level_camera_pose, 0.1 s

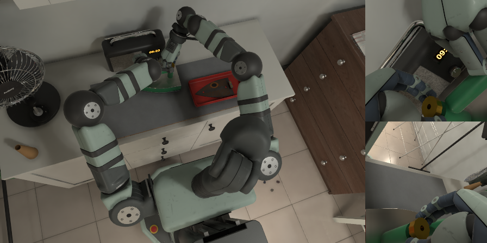R 38 869 537, 1 100 1, -56 1 -83, 24, tips 13 20 104, 20 56 106, 6 56 106, -8 33 55. L -67 869 509, 0 100 0, 33 0 -94, 24, tips 12 -21 105, 20 -56 105, 5 -58 105, -8 -34 55. Base. Camera 1016, 9 94 32, 100 -10 0
R509717384501600501444501417024t500500500i500500500m500500500r500500500 L483717377500600500533500406024t500500500i500500500m500500500r500500500 B500500500

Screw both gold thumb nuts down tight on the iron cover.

R510717384501600500418501443006t501513497i499493498m500497498r500500497 L483717377500600499496499400006t501488497i499504499m500506498r500500498
